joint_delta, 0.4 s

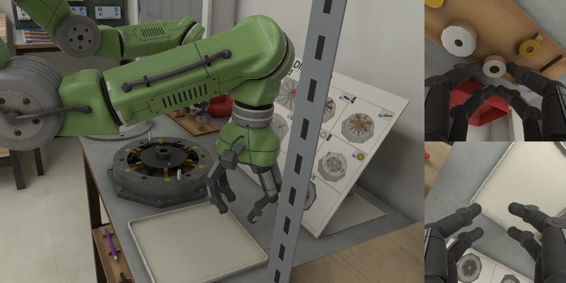R joints 5 -9 42 75 127 139 -17, 478 -230 110, 0 0 -100, -75 67 0, 33, tips 19 -25 147, 18 25 146, -18 25 146, -18 -25 146. L joints 16 16 14 64 142 95 95, 578 385 37, 19 22 -96, -76 65 0, 27, tips 18 20 147, 18 -23 147, -18 -5 147, -18 8 147. Torso joints 820. Base. Camera 257 -685 472, 30 84 -44, 95 -31 6

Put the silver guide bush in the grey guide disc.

R500500500500500500500499t500500500i500500500m500499500r500500500 L500500500500500500500480t500480492i500528488m500527484r500475484 B500500500
